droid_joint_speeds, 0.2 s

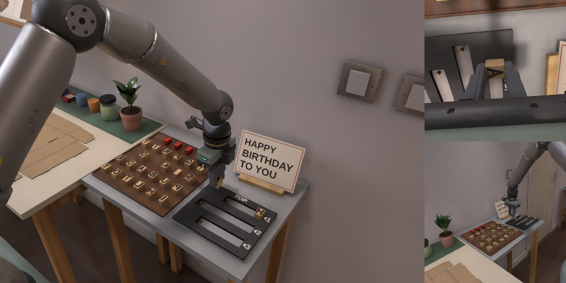R joints 2 38 -12 98 12 42 69, 580 -107 71, 5 0 -100, 100 1 5, 25. Torso joints 496. Base. Camera 15 -483 645, 68 48 -56, 58 -81 2

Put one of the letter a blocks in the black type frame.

[0.46, 0.10, 0.02, -0.18, 0.07, 0.03, -0.45, 1.00, 0.000, 0.000, 0.000, 0.00]
